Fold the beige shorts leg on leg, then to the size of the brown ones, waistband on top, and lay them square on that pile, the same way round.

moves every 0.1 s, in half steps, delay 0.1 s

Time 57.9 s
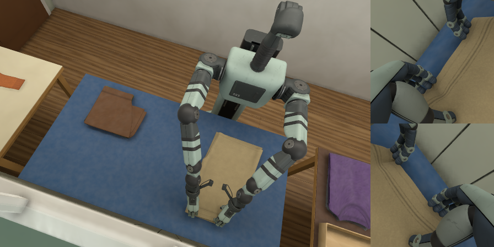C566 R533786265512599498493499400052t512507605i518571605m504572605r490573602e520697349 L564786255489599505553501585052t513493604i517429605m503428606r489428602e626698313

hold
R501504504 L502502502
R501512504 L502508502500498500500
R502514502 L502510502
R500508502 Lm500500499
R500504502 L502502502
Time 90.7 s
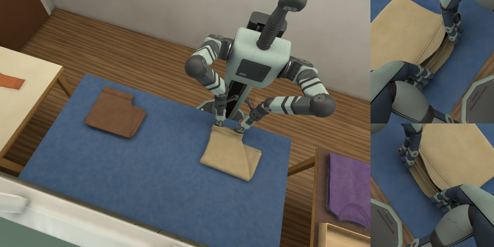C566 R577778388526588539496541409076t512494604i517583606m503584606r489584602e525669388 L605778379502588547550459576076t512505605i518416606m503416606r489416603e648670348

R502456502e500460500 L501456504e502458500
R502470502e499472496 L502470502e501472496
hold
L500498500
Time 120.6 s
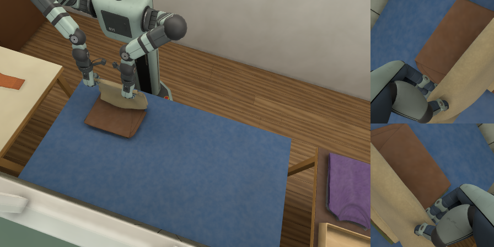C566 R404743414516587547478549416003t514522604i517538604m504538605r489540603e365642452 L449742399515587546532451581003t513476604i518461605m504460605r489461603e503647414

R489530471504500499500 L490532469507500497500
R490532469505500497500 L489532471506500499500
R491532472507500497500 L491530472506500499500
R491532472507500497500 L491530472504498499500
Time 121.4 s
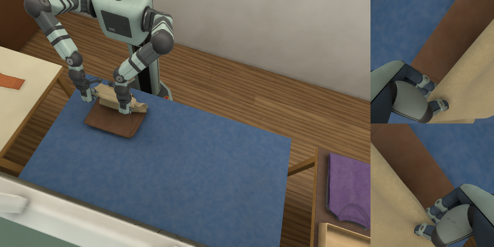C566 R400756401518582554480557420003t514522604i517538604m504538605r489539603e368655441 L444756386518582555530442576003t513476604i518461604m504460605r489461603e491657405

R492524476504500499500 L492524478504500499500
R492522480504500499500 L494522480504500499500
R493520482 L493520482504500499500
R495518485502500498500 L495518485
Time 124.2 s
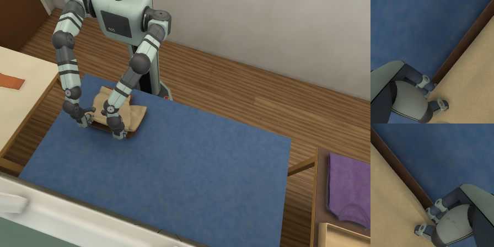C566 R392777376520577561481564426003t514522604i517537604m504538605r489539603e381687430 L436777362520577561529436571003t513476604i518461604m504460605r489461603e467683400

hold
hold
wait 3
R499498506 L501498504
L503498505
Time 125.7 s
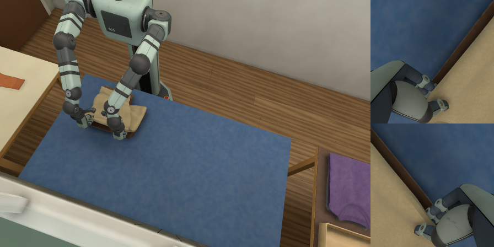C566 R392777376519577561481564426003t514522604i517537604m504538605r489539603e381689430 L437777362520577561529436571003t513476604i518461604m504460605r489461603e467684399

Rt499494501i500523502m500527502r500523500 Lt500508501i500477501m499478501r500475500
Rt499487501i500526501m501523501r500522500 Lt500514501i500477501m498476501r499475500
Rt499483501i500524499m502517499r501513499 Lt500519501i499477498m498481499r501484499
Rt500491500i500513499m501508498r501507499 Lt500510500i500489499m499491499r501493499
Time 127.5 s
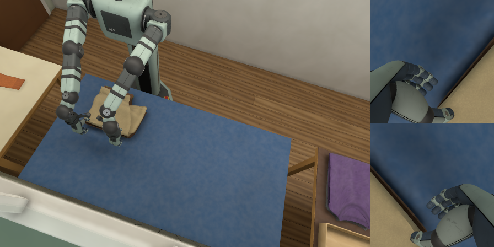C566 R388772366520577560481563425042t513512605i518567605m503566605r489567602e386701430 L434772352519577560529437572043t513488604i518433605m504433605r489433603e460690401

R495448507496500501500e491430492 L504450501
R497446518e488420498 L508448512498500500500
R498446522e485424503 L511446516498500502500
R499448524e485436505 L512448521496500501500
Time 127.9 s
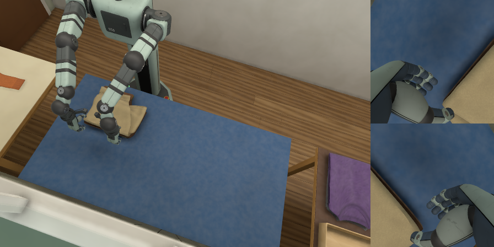C566 R388762367520579559481562424042t513512605i518567605m503566605r489567602e384689430 L434762352520578559529438573043t513488604i518433605m504433605r489433603e461682402

R499450526498500502500e486440509 L512452521
R501454529 L512454523
R500456531498500500500 L513456525498500500500
R500458533498500500500 L515456527
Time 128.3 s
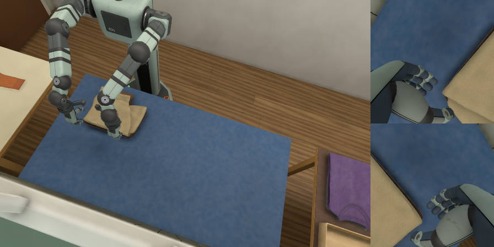C566 R388752372519579558480561423042t513512605i518567605m503566605r489567602e381673432 L437752356519579558530439574043t513488604i518433605m504433605r489433603e468670402

R501458535 L516458532498500502500e535464507
R504460540498500502500 L517460536e537468507
R506462542 L517462538
R506464542 L517464538498500500500
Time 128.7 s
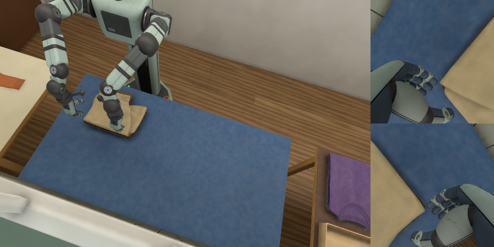C566 R389744379519581556480559422042t513512605i518567605m503566605r489567602e376661437 L441744362518580556530441575043t513488604i518433605m504433605r489433603e476660404

R504468544498500500500 L517468538
R504472544 L519470540
R506474544 L518472542500500500500
R506476544500500502500 L517476540498500502500
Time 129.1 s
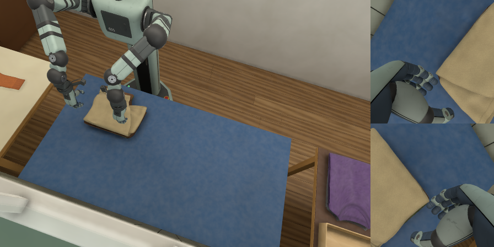C566 R390737388519581555480558421042t513512605i518567605m503566605r489567602e372651443 L444737370518581556530442575043t513488604i518433605m504433605r489433603e485653408

R506478542 L517480538
R504480540498500500500 L517482538
R504482540498500500500 L515484536
R503486535 L512486533
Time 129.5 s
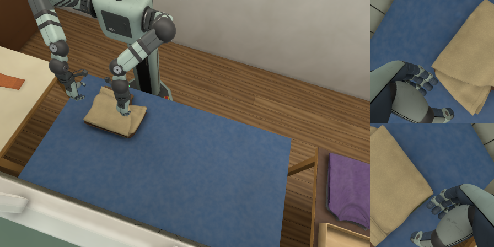C566 R392733396518582554480557421042t513512605i518567605m503566605r489567602e369644449 L448733377518582555531443576043t513488604i518433605m504433605r489433603e493648411

R502492523 L506490522
L502496509
hold
hold
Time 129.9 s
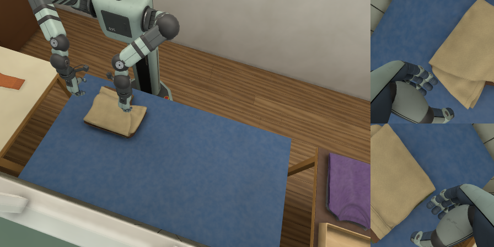C566 R392732400518582554480557421042t513512605i518567605m503566605r489567602e368641452 L450732381518582555530443576043t513488604i518433605m504433605r489433603e496646413

L500498502498500500500
hold
R496502507496496499500 L505502505497502504500
R488510510490492498500 L515510507495506507500
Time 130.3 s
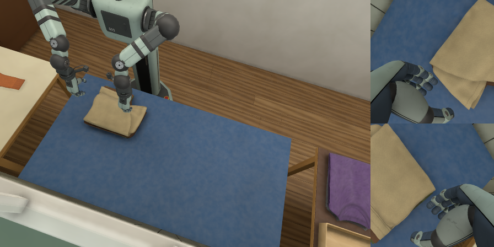C566 R392732400518582554480557420042t513512605i518567605m503566605r489567602e368641452 L450732381518582554531443576043t513488604i518433605m504433605r489433603e496646413

R481516513487488495500 L525516507490508508500
R479518514485486495500 L529518508488510510500
R475520513483486495500 L531520510487510512500
R475522515483484493500 L531522510485510513500e564524506
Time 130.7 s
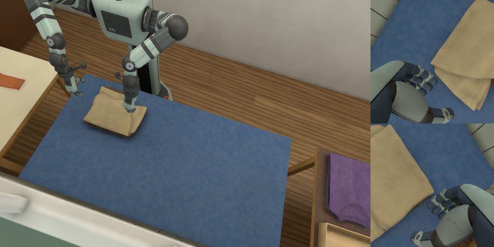C566 R388736402516587547489549414042t513512605i518567605m503566605r489567602e362641455 L455736381515587547539451578043t513488604i518433605m504433605r489433603e505647414

R474524517481482492500 L533524510485512513500
R475526515481482494500 L533526510485514513500
R473530515479480494500 L533528510483514515500
R472530517477480491500 L535530511482514517500
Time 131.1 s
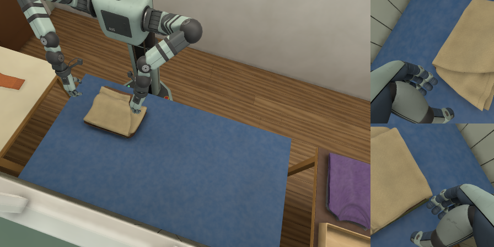C566 R383742404514592537503537407042t513512605i518567605m503566605r489567602e352642459 L462741383510593536551464578043t513488604i518433605m504433605r489433603e519652417

R474530517477480491500 L534530513482514517500
R476532518477478493500 L534532513482514517500
R476536518477478491500e441544521 L532534512482516517500
R477536516475478491500e436550524 L532534512480516517500
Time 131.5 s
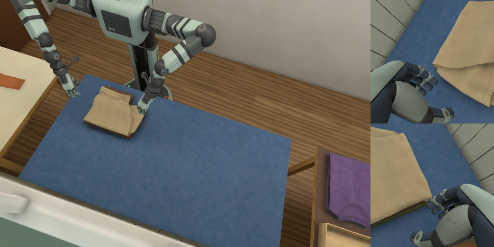C566 R378749407514596523520520404042t513512605i518567605m503566605r489567602e341647463 L469749384500597523563482576043t513488604i518433605m504433605r489433603e535663423

R477538516475476491500 L530536514480516517500
R479536514475476491500 L530534514480516517500
R481538515475478491500 L530538514480516517500
R483538513475478491500 L526538511480516519500
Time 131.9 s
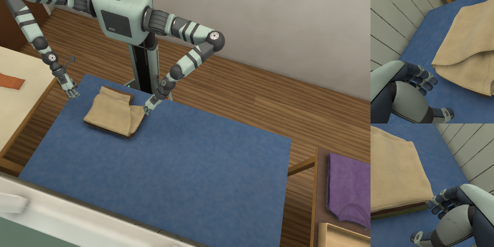C566 R373757409518598508537501407042t513512605i518567605m503566605r489567602e329658469 L475757386490599510573501569043t513488604i518433605m504433605r489433603e550681434

R483538513475476491500 L524538513480516517500
R486538511475476491500 L522538514480516517500
R486538509475478493500 L519538516482516517500
R488538510477480493500 L518538514483516515500
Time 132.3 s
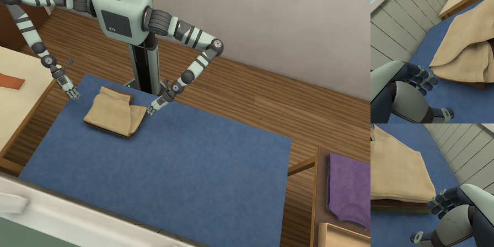C566 R371765411524597494551482416042t513512605i518567605m503566605r489567602e321670473 L479765388476597498579520558043t513488604i518433605m504433605r489433603e556707450

R490538508479480492500 L516536511483514515500
R493536507479480492500 L514536511483514515500
R495534507479480492500 L512534513483514515500
R496532507479482494500 L510532512485512513500
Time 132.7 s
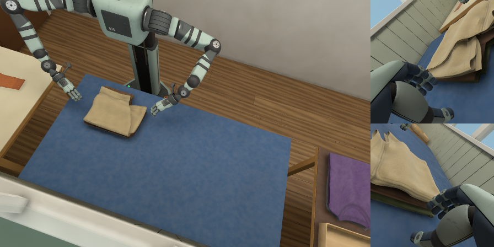C566 R369773412531594482562466429042t513512605i518567605m503566605r489567602e318681474 L482773390465593490581536546043t513488604i518433605m504433605r489433603e555716459

R497530506481484494500 L508530512486512511500
R499528506483484495500 L506528509487512512500
R499528504485486493500 L506526509487510512500
R499526504485486493500 L506526509488510510500
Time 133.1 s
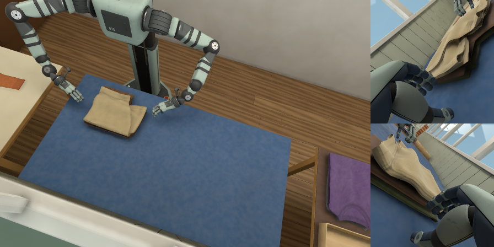C566 R369780413537589474568455442042t513512605i518567605m503566605r489567602e318691473 L483779392455588484581548535043t513488604i518433605m504433605r489433603e554719462

R499518504489490496500 L503518507493506507500
L501508504497502504500
hold
hold
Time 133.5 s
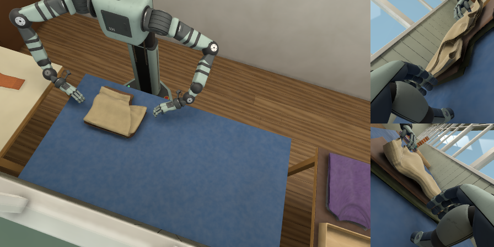C566 R369783413541586471570450449042t513512605i518567605m503566605r489567602e318697472 L484783392450585482580553529043t513488604i518433605m504433605r489433603e553722462

L500498502
R500500502
hold
L498498500
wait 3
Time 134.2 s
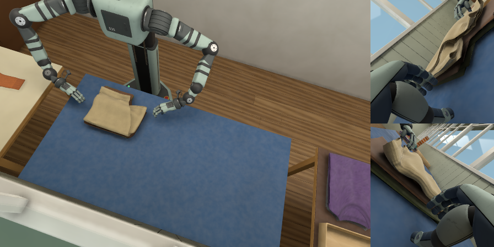C566 R369783413541587471570450449042t513512605i518567605m503566605r489567602e318697472 L484783392450585482580553529043t513488604i518433605m504433605r489433603e553722461

hold
Le504488489
Le510470480
Le511464474
R500496502t500498500i500502500m500503500r500503500 L498494500t500503500i500497500m500498500r500497500e509464473
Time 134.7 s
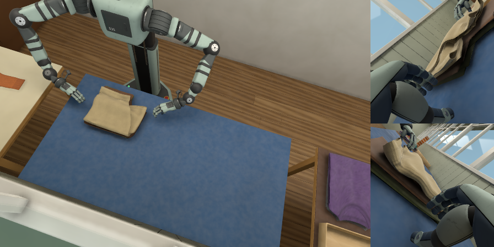C566 R369783413541587471570450449042t513512605i518567605m503566605r489567602e318697472 L484783392450585482580553529043t513488604i518433605m504433605r489433603e554719460

R500490500500504502500t500496500i500504500m500504500r500504500 L493480495501498496500t500504500m500496500r500496500e507464475
R500484498502508502500 L486464489504494493500m500497500e506466481
R498482498502510502500 L482456486504492491500i500498500
R498480498502510502500 L480452486504492491500
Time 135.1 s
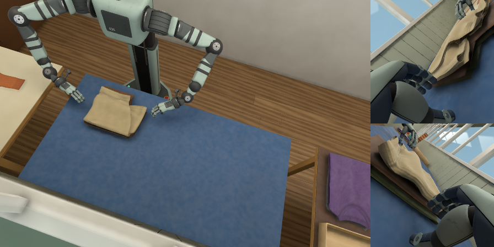C566 R369781412539587470568451446048t512509605i518570605m503570605r489570602e318695472 L482778390454587482581549533049t513491604i518430605m504430605r489429603e556711455

R498478498502510502500 L478452486504492491500
R498476498502512502500 L474456487504492489500
R501476496504512503500 L472464488505490487500
R501476496504514503500 L471472492506488489500
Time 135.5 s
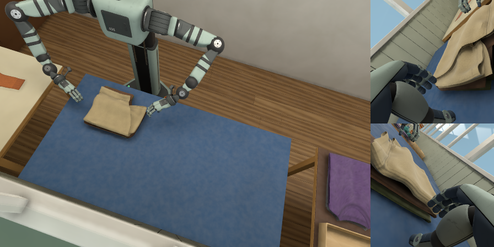C566 R368776411535588468565453440049t512508605i518570605m503570605r489571602e317691474 L477769387463591482582541539050t513492604i518429605m504430605r489429603e557705452

R500476498502514502500 L468482496505488495500
R500478500501514504500 L465488499503486496500
R502480500503514505500 L463490501502484498500e477422428
R502480498504516503500 L458490504504484499500
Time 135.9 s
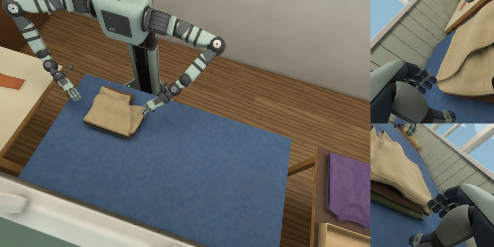C566 R368772410529590467559456432049t512508605i518571605m503570605r489571602e316686477 L470765385469593482580536548050t513492604i518429605m504430605r489429603e555699445

R504482501504520501500 L452492507504486499500
R506484501506522501500e495492513 L445492510502486500500
R510484502506526501500 L445494512502484500500
R512484500506528501500 L440494513504484499500
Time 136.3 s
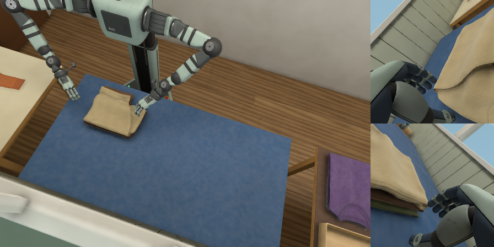C566 R369768410523591466549459423049t512508605i518571605m503570605r489571602e315684480 L460764386472594481574534558050t513492604i518429605m504430605r489429603e547685429

R516486499508528502500 L438494512504484499500
R519486498508528500500 L437494512504484499500
R523488498506528499500 L434496516502486498500
R525490499506526499500 L431496519502486500500
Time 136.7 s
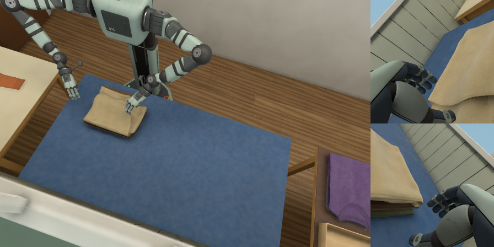C566 R372765409516593467531464412049t512508605i518571605m503570605r489571602e316682479 L447763389475595481567531568050t513492604i518429605m504430605r489429603e534682415

R525490499506526499500 L431496519502486500500
R527490499506526501500 L433496519502486498500
R527492499506524501500 L435498520504488499500e394474459
R527494499506522499500 L437498518504488499500e386472469
